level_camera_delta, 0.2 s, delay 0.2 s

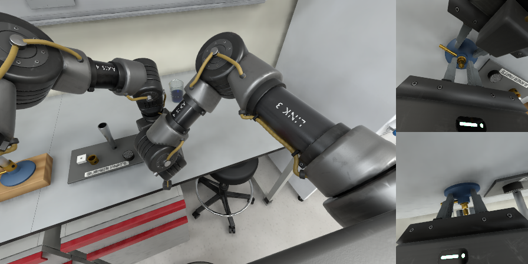R -131 549 401, -26 70 67, -93 -1 -36, 41. L -142 514 430, 0 100 0, -80 0 -60, 24. Camera 575, 0 73 68, 100 0 0

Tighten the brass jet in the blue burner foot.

R501502501500500499499 L500500500500483500500
